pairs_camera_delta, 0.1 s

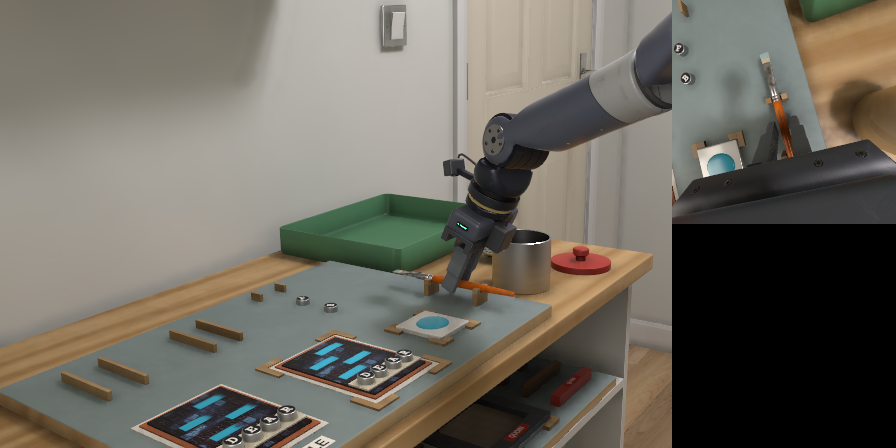R 172 79 1160, -28 83 48, 63 -22 74, 19. Camera 414, -4 -97 -25

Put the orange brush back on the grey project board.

position x=+0 y=+0 z=+0 rotation rx=-0.1 ry=+0.0 rz=-0.1 grip=+20
